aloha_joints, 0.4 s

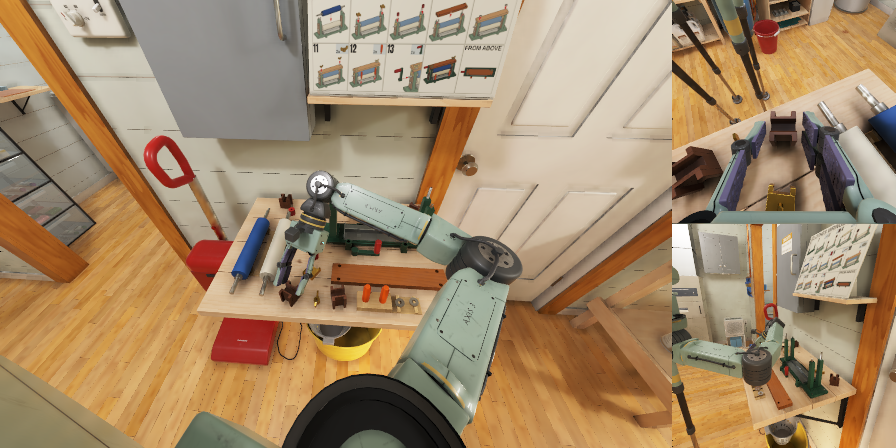R joints 27 84 -84 110 -51 95 -84, 478 241 53, -67 10 -74, 15 99 0, 46. Torso joints 606. Base. Head 21 43. Camera 233 30 540, 68 26 -69, 36 -93 0
[0.474, 1.471, -1.472, 1.925, -0.887, 1.654, -1.467, 0.38, 0.606, 0.000, 0.000, 0.000, 0.369, 0.758]

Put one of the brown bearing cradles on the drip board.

[0.481, 1.454, -1.509, 1.951, -0.917, 1.620, -1.471, 0.38, 0.607, 0.000, 0.000, 0.000, 0.367, 0.756]
